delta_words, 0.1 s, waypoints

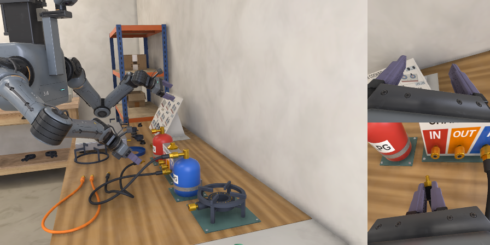R -229 458 1311, 60 72 36, 51 1 -86, 15. L -80 201 1740, 78 43 46, 13 60 -79, 94. Base. Camera 1344, -1 21 98, 100 3 0

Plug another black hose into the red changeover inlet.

R right 15 down 5 away 2 cw 11 close 15 L right 0 tipaway 0 B500500500
